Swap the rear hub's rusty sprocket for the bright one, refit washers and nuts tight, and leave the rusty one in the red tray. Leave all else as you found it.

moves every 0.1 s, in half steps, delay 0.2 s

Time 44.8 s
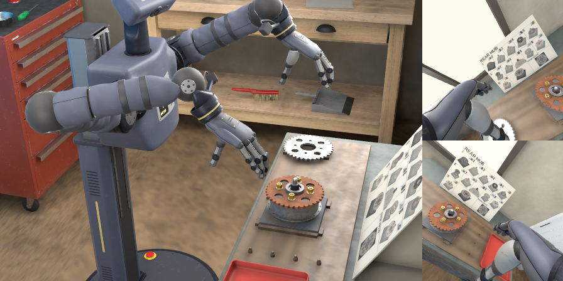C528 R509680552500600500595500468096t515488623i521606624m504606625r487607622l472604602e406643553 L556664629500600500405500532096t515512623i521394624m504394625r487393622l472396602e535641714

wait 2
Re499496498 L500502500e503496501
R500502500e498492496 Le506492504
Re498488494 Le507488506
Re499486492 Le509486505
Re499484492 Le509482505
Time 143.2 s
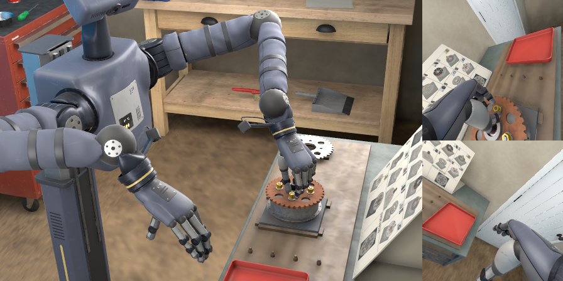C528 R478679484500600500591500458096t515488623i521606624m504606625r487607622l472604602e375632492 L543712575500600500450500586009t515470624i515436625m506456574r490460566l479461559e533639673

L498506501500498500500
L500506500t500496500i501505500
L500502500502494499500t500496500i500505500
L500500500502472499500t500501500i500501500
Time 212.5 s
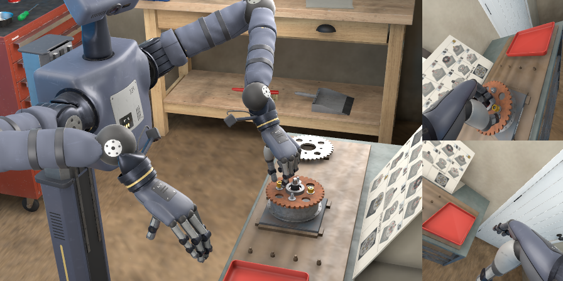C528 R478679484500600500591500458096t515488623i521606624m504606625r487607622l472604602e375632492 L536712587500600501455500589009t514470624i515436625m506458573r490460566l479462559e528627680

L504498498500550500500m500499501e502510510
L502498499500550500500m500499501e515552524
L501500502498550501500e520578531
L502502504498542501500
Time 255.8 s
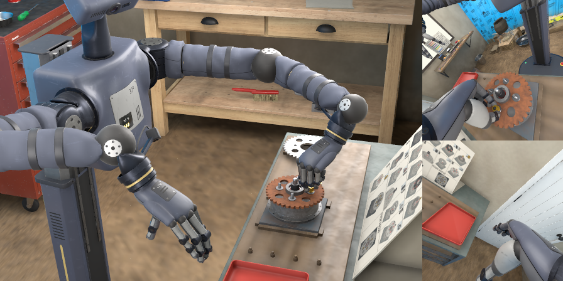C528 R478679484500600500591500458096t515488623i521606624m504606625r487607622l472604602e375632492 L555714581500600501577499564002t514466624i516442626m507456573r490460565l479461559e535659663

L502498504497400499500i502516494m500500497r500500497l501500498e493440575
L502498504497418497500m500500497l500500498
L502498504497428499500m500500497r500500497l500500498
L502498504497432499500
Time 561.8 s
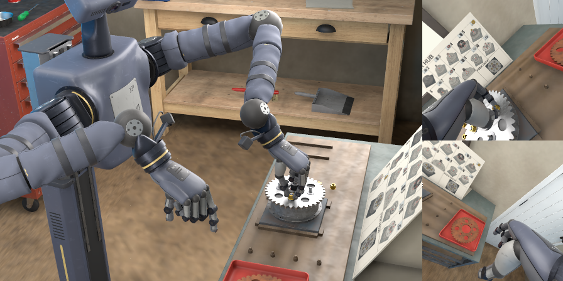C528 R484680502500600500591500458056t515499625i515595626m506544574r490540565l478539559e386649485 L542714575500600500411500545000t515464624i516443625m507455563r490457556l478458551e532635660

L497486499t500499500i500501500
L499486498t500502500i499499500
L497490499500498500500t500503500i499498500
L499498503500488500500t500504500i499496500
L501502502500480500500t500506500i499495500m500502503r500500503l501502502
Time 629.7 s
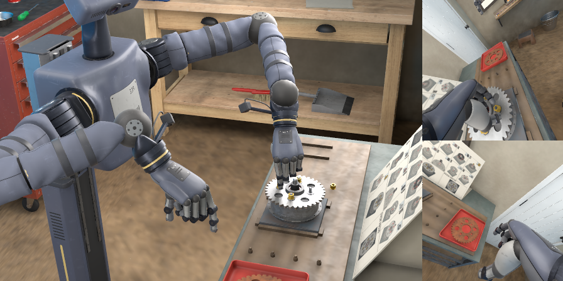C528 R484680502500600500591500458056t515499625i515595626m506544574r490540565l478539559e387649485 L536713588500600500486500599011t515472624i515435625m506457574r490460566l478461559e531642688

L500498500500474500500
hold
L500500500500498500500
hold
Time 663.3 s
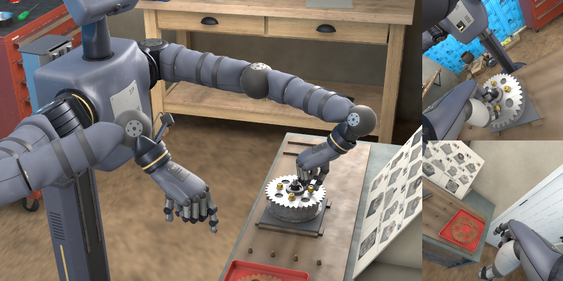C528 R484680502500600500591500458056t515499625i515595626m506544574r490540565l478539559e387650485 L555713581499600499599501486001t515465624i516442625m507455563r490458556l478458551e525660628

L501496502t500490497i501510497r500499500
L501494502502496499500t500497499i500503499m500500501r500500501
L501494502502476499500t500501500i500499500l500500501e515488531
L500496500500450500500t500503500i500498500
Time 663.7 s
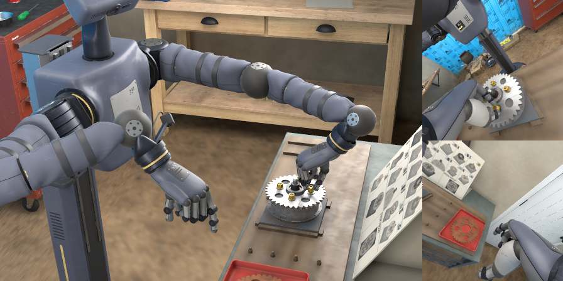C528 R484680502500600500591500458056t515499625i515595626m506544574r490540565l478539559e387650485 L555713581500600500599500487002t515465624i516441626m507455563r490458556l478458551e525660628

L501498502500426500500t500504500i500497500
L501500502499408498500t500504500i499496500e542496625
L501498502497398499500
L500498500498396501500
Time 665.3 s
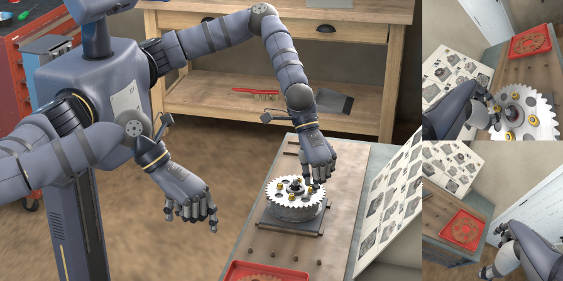C528 R484680502500600500591500458056t515499625i515595626m506544574r490540565l478539559e387649485 L555713581500600500463500593009t515470624i515435626m506457573r490460566l478461560e531635676

L499498498t500499500i500503500
L499500498t500495500i501507500
L500504500502502499500i501507500
L498506501t500495500i501507500
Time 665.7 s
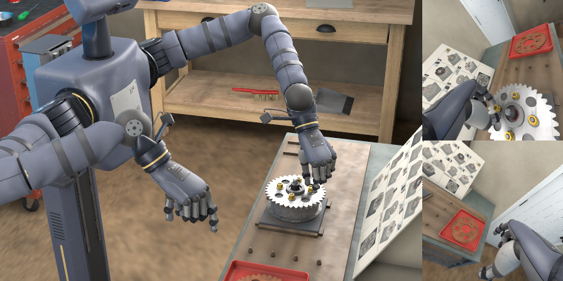C528 R484680502500600500591500458056t515499625i515595626m506544574r490540565l478539559e387649485 L555712581500600500463500593007t515469624i515438626m506456574r490460566l478461560e531635676

Li500503499
L498502501500516500500t500495498i501508497l501500499e507534512
L500502500500540500500t501490496i502513495m500500497r500500497l501500497
L501502502501558502500t502485495i503516494e513576514
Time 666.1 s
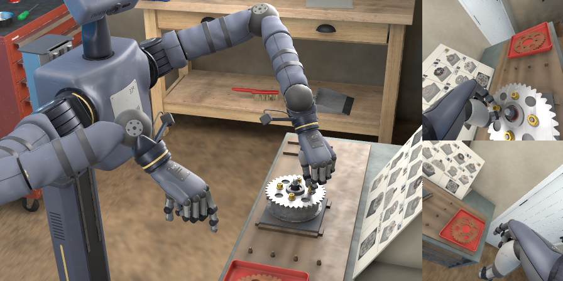C528 R484680502500600500591500458056t515499625i515595626m506544574r490540565l478539559e387649485 L555713580501600501468500595003t515466625i516441626m506456574r490460566l478461560e532638677

L501500502500570500500m500500497r500500497
L501500502500576500500t502486496m500500497r500500497l501500497
L501500502500586500500m500500497
L501500502500600500500m500500497r500500497
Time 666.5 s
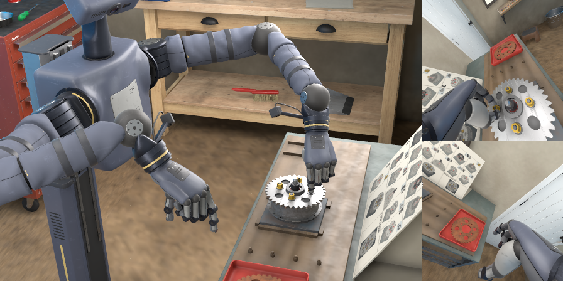C528 R484680502500600500591500458056t515499625i515595626m506544574r490540565l478539559e387649485 L555713581500600501517499599001t515465624i516442626m506456570r490460562l479461556e535653677

L501500502500606500500m500500497r500499497l500500498e500526402
L500500500500608500500
L500500500500608500500m500500497r500499497l500499498
L500500500502608499500
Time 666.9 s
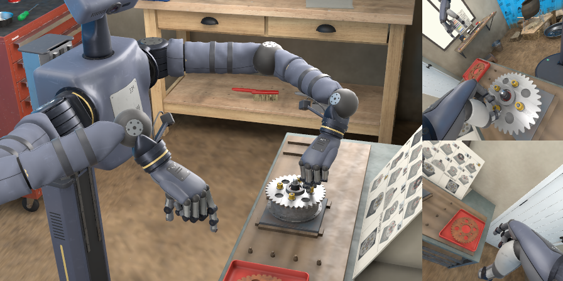C528 R484680502500600500591499458056t515499625i515595626m506544574r490540565l478539559e386649485 L555713581500600500580500559001t516465624i516442626m506456567r490459559l479461553e535660657

L500500500502596499500m500500497r500499498
L500498500504576498500m500499498l500499499
L501498502503546497500
L501498502503520497500m500499499r499499499
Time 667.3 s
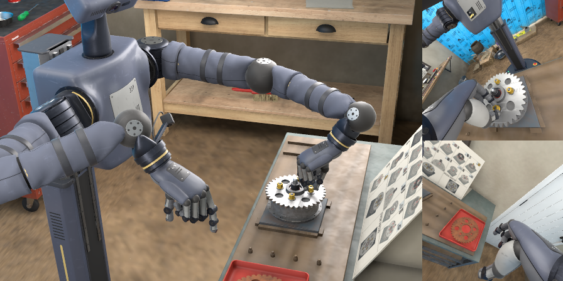C528 R484680502500600500591500458056t515499625i515595626m506544574r490540565l478539559e387649485 L555713580499600500599501490002t516466624i516443626m506455564r490458557l479459552e527660631

hold
hold
L503496501t500488496i502513496r500499500l500499500
L503494501500496500500t500494498i501506498
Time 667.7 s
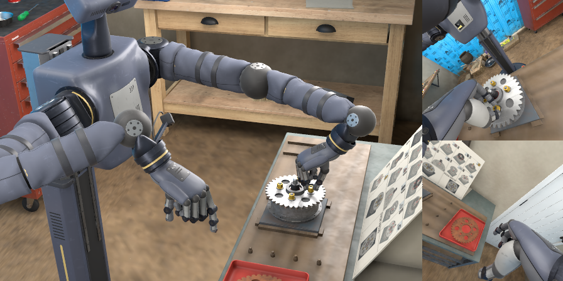C528 R484680502500600500591500458056t515499625i515595626m506544574r490540565l478539559e386649485 L555713581500600500599500485002t516465624i516443626m506455563r490458556l478459551e525660627

L501494502500476500500t500501500i500500499r500501500l500501500
L501496502499450498500t500502500i500499499r500501500l500501500e539492577
L501498502499424498500t500503500i499498500
L501500502500406500500t500504500i499497500
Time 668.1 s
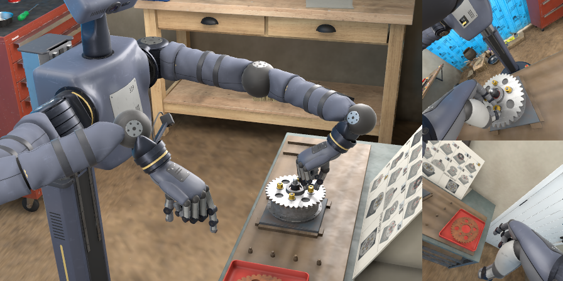C528 R484681502500600500591500458056t515499625i515595626m506544574r490540565l478539559e387649485 L555713581501600501599499511005t516467624i516440626m506455563r490458556l478459551e529660635

L501498502498400501500t500504500i499495500m500500502r500501502l501501502e531494630
L501500502498398501500t500502500m500502507r500501506l501501505
L498498501498396501500m500501504l501501505
L497498499497398499500m500501506l500501503
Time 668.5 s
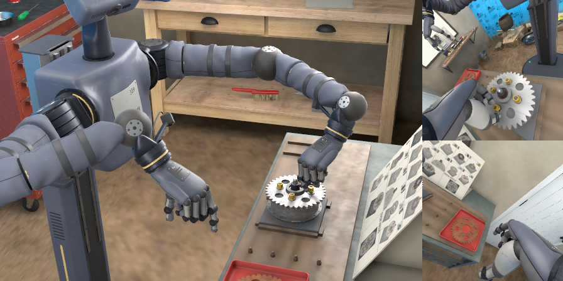C528 R484680502500600500591500458056t515499625i515595626m506544574r490540565l478539559e387650485 L556713581500600502573499569010t516471624i515436626m506455565r490459559l478460553e535658661

L497500499497406499500i500501500m500499504r500500502l500500502e496466578
L497500499497414499500r500500502l500500502e492442553
L497500499497422499500m500500502r500500502e490428528
L498500501497430499500m500500502r500500502l501500502
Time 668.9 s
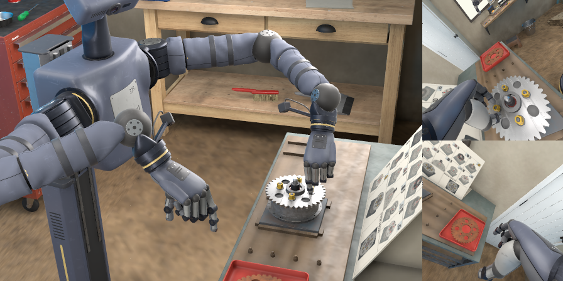C528 R484680502500600500591500458056t515499625i515595626m506544574r490540565l478539559e387649485 L555713581500600501503499600010t516471624i515435626m506456571r490460563l478461558e534651677

L500498500498442501500r500500502
L500498500498458501500m500500502
L500500500500474500500e493468490
hold
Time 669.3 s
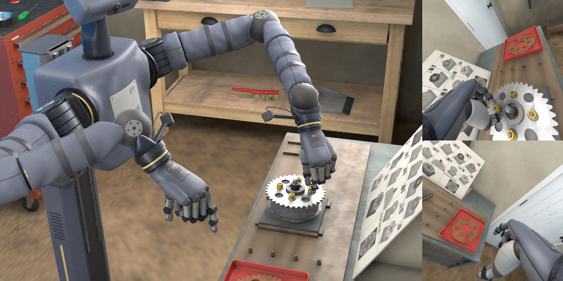C528 R484680502500600500591500458056t515499625i515595626m506544574r490540565l478539559e387649485 L555712581500600500468500595010t516471624i515436626m506456573r490460565l479461559e532639678

hold
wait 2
L500502500t499495500i500506500
L500506500
Li501506500
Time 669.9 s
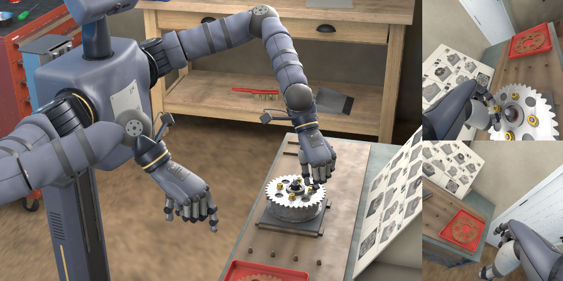C528 R484680502500600500591500458056t515499625i515595626m506544574r490540565l478539559e387649485 L555713581500600500463500593010t516471624i515436626m506456574r490459566l479461559e532636677

L500502500500506500500t500495500i501506500
L500500500500528500500t501498499i501504499
L501500502500550500500t501492498i501509497m500500498r500500499l500500499
L501502502500564500500t501487495i502513494m500500497r500500497l500500497
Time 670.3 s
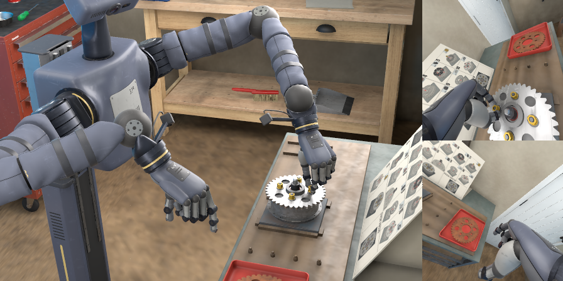C528 R484680502500600500591500458056t515499625i515595626m506544574r490540565l478539559e387649485 L555713581500600500467500595003t515467625i516441627m506456574r490459566l479461559e532639678

L500502500500572500500t501486495i502515494m500500497
L501500502500578500500t501485495i503515494m500500497r500500497
L501500502500590500500m500500497r500500497l501499498
L500500500500602500500t501486496m500500497l501499498e505536415
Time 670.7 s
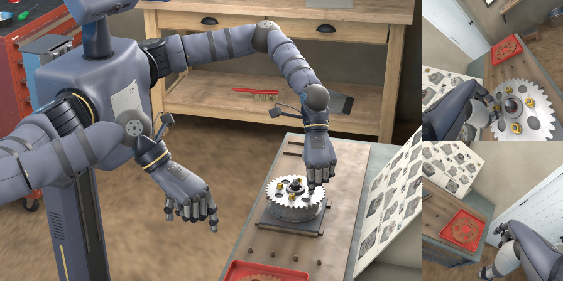C528 R484680502500600500591500458056t515499625i515595626m506544574r490540565l478539559e387649485 L555713581500600501516499599001t515465624i516442625m507456571r490460563l479461557e535653676

L500500500500608500500m500500497r500500497l501499498
L500500500500608500500m500500497l500500498
L500500500502608499500m500500497r500499497l500500498e475506363
L500500500502604499500
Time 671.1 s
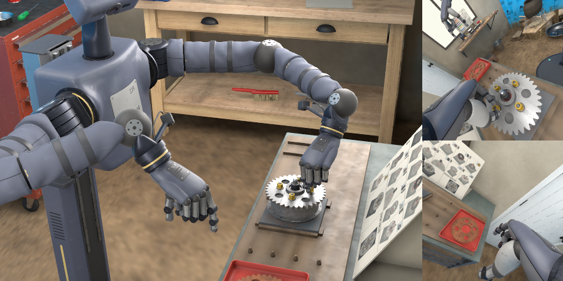C528 R484680502500600500591500458056t515499625i515595626m506544574r490540565l478539559e387649485 L555713581500600499585501553001t515465624i517442625m507456567r490460559l479460554e534660655

L500500500502588499500m500500497r500499498l500499498
L500498500504566498500
L500498500503536497500
Lm500499499r499499499l500499499
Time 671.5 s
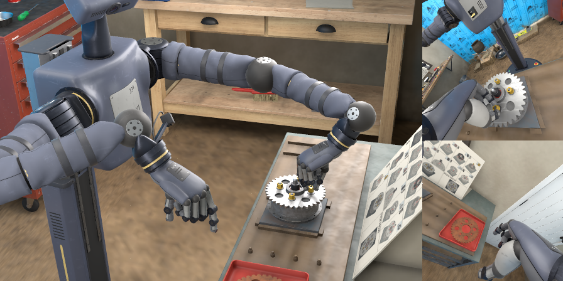C528 R484680502500600500591500458056t515499625i515595626m506544574r490540565l478539559e387649485 L555713581499600499600501496001t516465624i517443625m507456564r490459557l479459552e526660629

hold
hold
hold
hold
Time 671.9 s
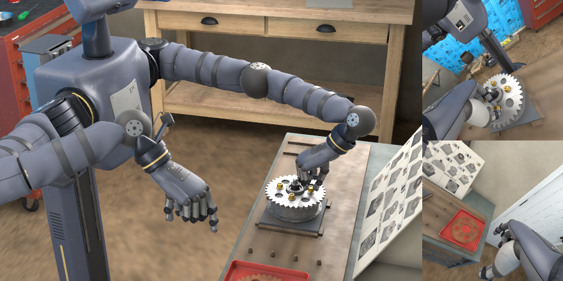C528 R484680502500600500591500458056t515499625i515595626m506544574r490540565l478539559e387649485 L555713580499600499599501486002t516465624i517443625m507455563r490458556l478458551e525660627

L503500503
L504500505
hold
hold
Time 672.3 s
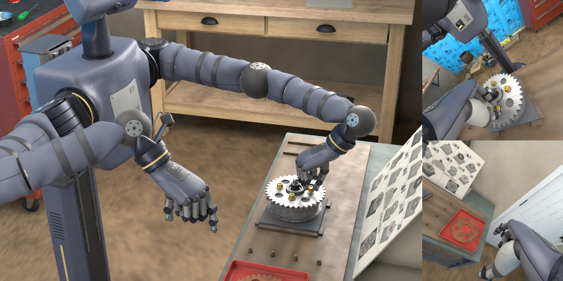C528 R484680502500600500591500458056t515499625i515595626m506544574r490540565l478539559e387649485 L555713581500600500599500486001t515465624i517442625m507455563r490458556l478458551e525660627

Li502514495r500499500
L503498501t501494498i501507498
L503494501500496500500t500501500i499500500r500501500
L501494502500476500500t500502500i499499500r500501500
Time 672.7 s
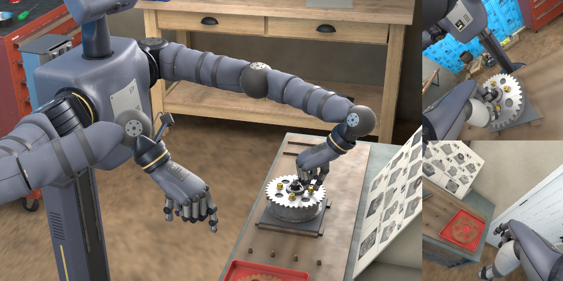C528 R484680502500600500591500458056t515499625i515595626m506544574r490540565l478539559e387649485 L555713581500600500599500486002t515465624i517442626m507455563r490457556l478458551e525660627

L501496502500452500500t500503500i500498499e534490570
L501500502499426498500t500504500i500497499
L501500502500406500500t500504500i500497499
L500498500498398501500
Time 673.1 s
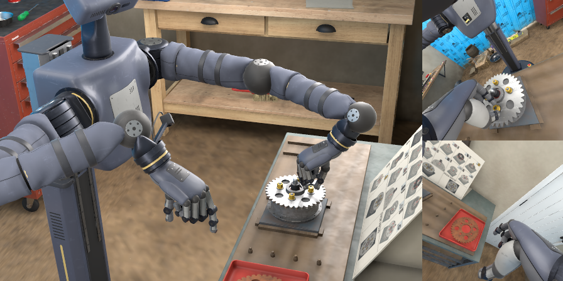C528 R484681502500600500591500458056t515499625i515595626m506544574r490540565l478539559e387650485 L556713581501600501598499519006t515468624i516438625m507455563r490458556l478458551e531659641

L500498500498398501500i500499500e519490627
L497498499497398499500
L497498499497398499500
L497500499496404500500m500501504r500500503l500502503e495464580
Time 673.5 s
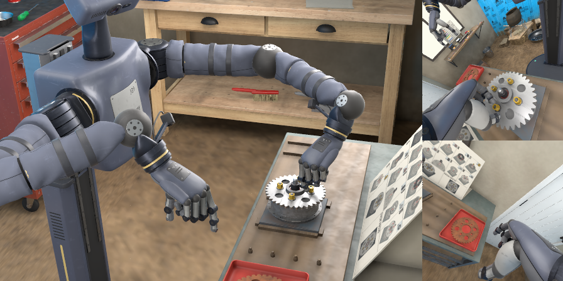C528 R484680502500600500591500458056t515499625i515595626m506544574r490540565l478539559e387649485 L556713581500600502566498576010t515470624i516436625m507455563r490458556l478458551e535657666

L499498498496408500500i499500500m500502507r500501503l500501503e491436551
L497498499498418501500m500502507r500501507l501502506
L497498499498430501500m500500506l500500504e486422504
L500500500497444499500m499500505l500500503
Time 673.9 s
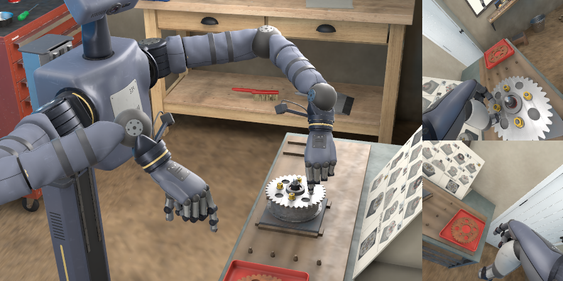C528 R484680502500600500591500458056t515499625i515595626m506544574r490540565l478539559e387649485 L556713581500600501501499600009t515470624i516436625m507457568r490459559l478459553e534645678

L500500500499460498500m500500502r500500502l500500502
L498500501500478500500m500500502r500500502
Lr500500502
L500500500l501500501
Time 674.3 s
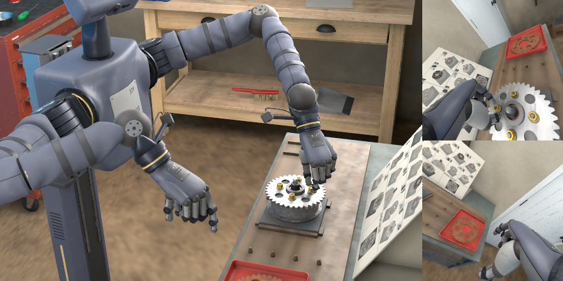C528 R484680502500600500591500458056t515499625i515595626m506544574r490540565l478539559e387649485 L555713581500600500464500593009t515470624i515436625m507457573r490459564l478460558e531634676

hold
Ll501501501
hold
hold
L497500499
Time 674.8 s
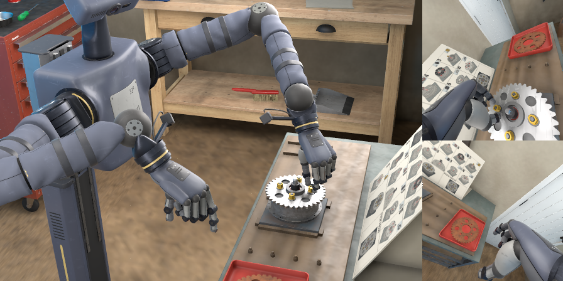C528 R484680502500600500591500458056t515499625i515595626m506544574r490540565l478539559e387649485 L555713581500600500463500593009t515470624i515436625m507457574r490459566l479461559e531634676

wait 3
L500502500t500495500i500504500
L500504500
L500504500i500504500
L500502500500506500500t500496500i500504500
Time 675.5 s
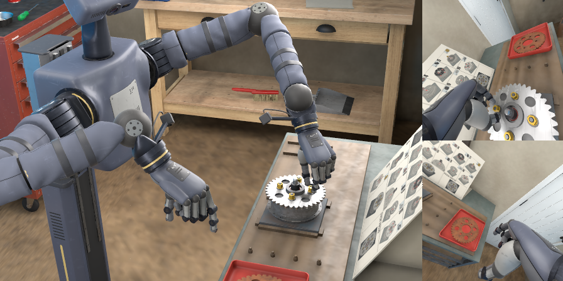C528 R484680502500600500591500458056t515499625i515595626m506544574r490540565l478539559e387649485 L555713581500600500463500593005t515467624i515438625m507457574r490459566l479461559e531634676

L499500498500526500500t500501500i500504500e510542513
L500500500501548502500i500505500
L503502501501564502500t501494499i501504499e513582514
L501502502500572500500t501488497i501508497m500500498r500500498l500500498
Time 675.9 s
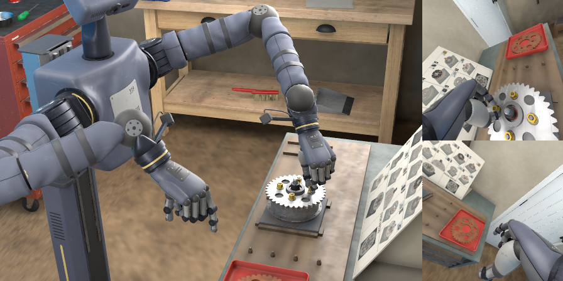C528 R483680502501600500591499458056t515499625i515595626m506544574r490540565l478539559e387649485 L555713580500600500476500597004t514467625i516441626m507457574r490459566l479461559e533642678

L501502502500578500500t501483495i502513495m500500497r500500497
L500502500500592500500m500500497l501500497
L500502500500604500500i503515494m500500497r500500497e504536416
L501500497500608500500m500500497r500500497l501499497
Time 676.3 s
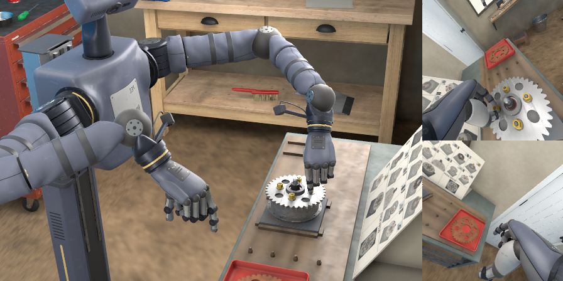C528 R484680502500600500591499458056t515499625i515595626m506544574r490540565l478539559e387649485 L555713581500600501540499592001t515465624i516441626m507456571r490460563l479461557e535657672

L501500497500608500500m500500497
L499500498500608500500t501485495i502514495m500500497r500500497l500500498e475504363
L499500498502604499500m500500497l500500498
L499500498501588497500
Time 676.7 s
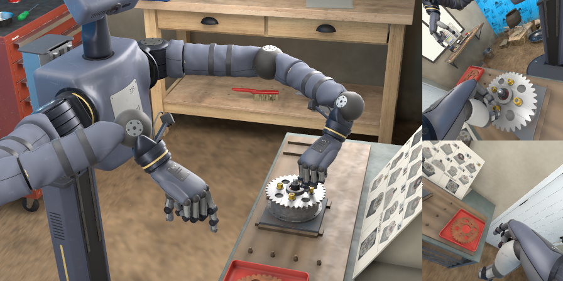C528 R484680502500600500591500458056t515499625i515595626m506544574r490540565l478539559e387649485 L555713581499600499594501535001t515465624i517442625m507456568r490460560l479460554e533660647

L499500498501566497500m500500497r500499498l500499498
L500500500504536498500
hold
L500500500503502497500m500499498r500499498l500499499
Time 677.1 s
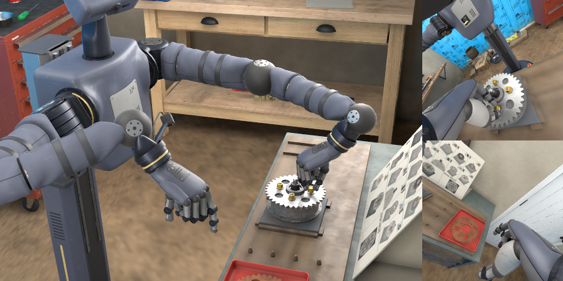C528 R484680502500600500591500458056t515499625i515595626m506544574r490540565l478539559e387649485 L555713580499600499599501488001t516465625i516443625m507456565r490459558l479460552e525660628

hold
hold
L500496500t501489497i501509497
L500494500501496497500t500497499i500503499
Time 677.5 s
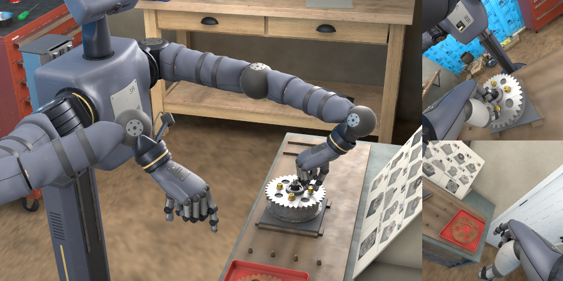C528 R484680502500600500591500458056t515499625i515595626m506544574r490540565l478539559e387649485 L555713581499600500599501486001t515465624i517443625m507455563r490458556l478459551e525660627

L500494500501476497500t500501500i500499500m500500501r500500501
L500496500500450500500t500502500i500498500e532492565
L503498501500424500500t501503500i500497500
L503500503500408500500t501504500i500496500
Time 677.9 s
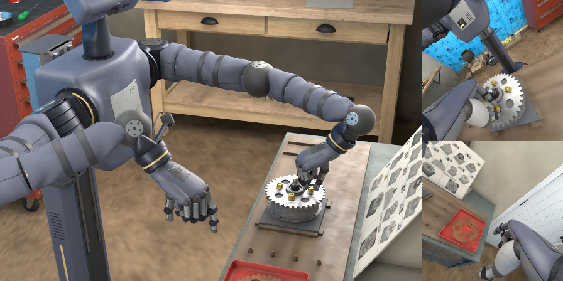C528 R484680502500600500591500458056t515499625i515595626m506544574r490540565l478539559e387649485 L555713580500600501600500504004t515467625i516441625m507455563r490458557l478459551e529659635

L502498504497400499500t500503500
Re500500500 L499498503497396499500e520490630
L498498501498396501500i499499500m500501504r500501502l500500502
L500498500498400501500m500501507r500501504l500501503e500474598
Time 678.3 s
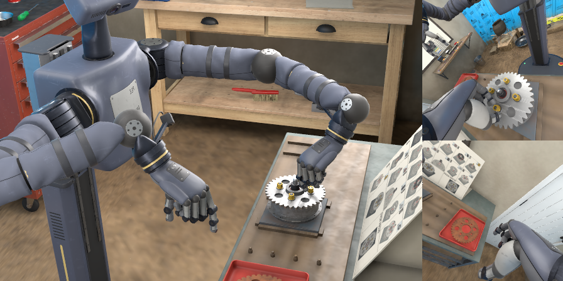C528 R484680502500600500591500458056t515499625i515595626m506544574r490540565l478539559e387649485 L555713581501600501579499562010t515471625i516437625m507455563r490458557l478459551e535659661

L500500500497406499500m500501507l501503504
L500500500497414499500m499500504l501502505e491442556
L500500500497422499500m499500502r499499504l500500503
L500498500499430498500m500500502l500500503e488426507
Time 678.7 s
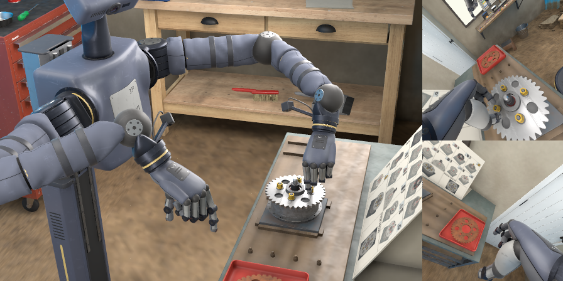C528 R484680502500600500591500458056t515499625i515595626m506544574r490540565l478539559e387649485 L555713581500600501518499598009t515471625i516436625m507457570r490459561l479461555e534650677

L500500500500442500500m500500502
L500498500498458501500m500500502r500500502l500500502
L500500500498474501500m500500502
L500500500500488500500r500501501
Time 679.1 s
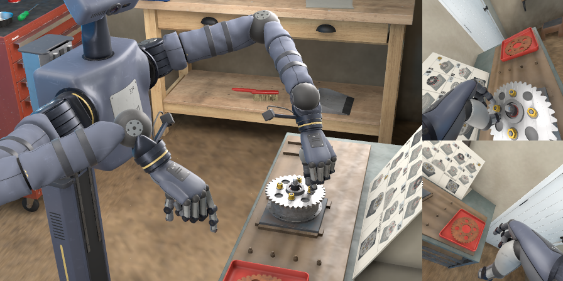C528 R484680502500600500591500458056t515499625i515595626m506544574r490540565l478539559e387649485 L555712581500600500468500595009t515471625i516436625m506457573r490459564l478461559e532638677

Lr500501501e498488494
hold
hold
hold
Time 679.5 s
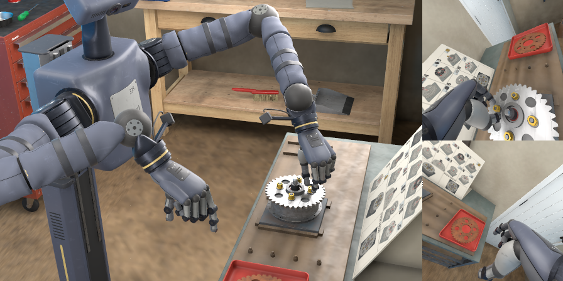C528 R484680502500600500591500458056t515499625i515595626m506544574r490540565l478539559e387649485 L555712581500600500463500593009t515471625i516436625m506457574r490459566l478460559e532635676

L500504500t500494500i500505500
L500506500
L500504500500502500500t500494500i500505500
L500502500500506500500t500494500i501506500
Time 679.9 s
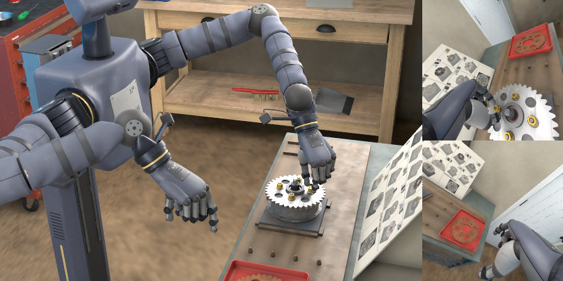C528 R484680502500600500591500458056t515499625i515595626m506544574r490540565l478539559e387649485 L555713581500600500463500593006t515468625i516438626m506457574r490460566l478460559e532635676

L500500500500526500500t501495499i501504499e508542518
L500502500500548500500t501490496i502509496m500500498r500500498l501500498
L503502501500564500500t501484494i502514494m500500497r500500497e512578508
L501500502500572500500t501485494m500500497l501499497
